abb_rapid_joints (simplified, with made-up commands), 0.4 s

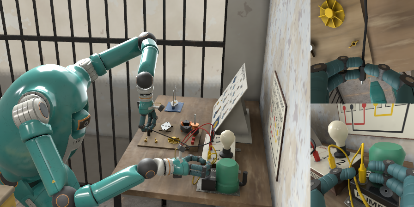R joints 50 31 -10 97 -137 29 -100, 700 -126 77, 85 52 -12, 53 -85 4, 20, tips 0 -19 129, 12 18 130, -12 18 130. L joints 135 61 -102 123 -78 70 -21, 416 107 77, 3 3 -100, -26 -96 -4, 4, tips 0 12 130, 12 -8 131, -12 -10 131. Torso joints 383. Base. Camera 777 -1304 778, -21 91 -37, 98 22 -1
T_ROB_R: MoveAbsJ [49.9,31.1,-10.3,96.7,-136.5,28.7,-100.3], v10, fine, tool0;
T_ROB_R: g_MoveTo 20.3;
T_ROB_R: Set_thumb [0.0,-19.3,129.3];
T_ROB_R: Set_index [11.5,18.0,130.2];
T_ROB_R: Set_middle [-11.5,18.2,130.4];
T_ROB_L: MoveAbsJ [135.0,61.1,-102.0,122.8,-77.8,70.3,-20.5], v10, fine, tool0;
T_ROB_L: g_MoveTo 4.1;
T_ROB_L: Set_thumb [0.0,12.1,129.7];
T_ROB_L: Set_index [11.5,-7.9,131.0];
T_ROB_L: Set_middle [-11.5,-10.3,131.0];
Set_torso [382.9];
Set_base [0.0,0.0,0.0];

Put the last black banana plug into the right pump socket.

T_ROB_R: MoveAbsJ [47.1,31.8,-7.2,102.8,-136.8,32.8,-99.1], v80, fine, tool0;
T_ROB_R: g_MoveTo 22.2;
T_ROB_R: Set_thumb [0.0,-21.3,129.3];
T_ROB_R: Set_index [11.5,20.1,130.1];
T_ROB_R: Set_middle [-11.5,20.2,130.4];
T_ROB_L: MoveAbsJ [134.9,61.1,-102.0,122.8,-77.9,70.2,-20.6], v10, fine, tool0;
T_ROB_L: g_MoveTo 0.0;
T_ROB_L: Set_thumb [0.0,-2.8,118.9];
T_ROB_L: Set_index [11.5,3.9,123.7];
T_ROB_L: Set_middle [-11.5,3.7,122.9];
Set_base [0.0,0.2,0.0];
